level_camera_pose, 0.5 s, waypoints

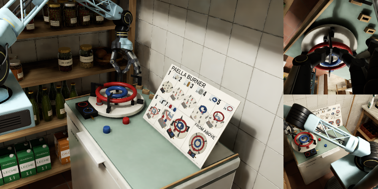R -79 614 1460, 2 96 -29, 98 -8 -20, 0, tips 0 -12 176, 30 96 176, 0 11 178, -30 95 176. Base. Camera 1623, 2 46 89, 100 -5 0
R480654615502596471598492480000t500500500i500500500m500500500r500500500 B500500500

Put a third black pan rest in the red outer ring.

R483656615503595470598490481000t500512495m500483492
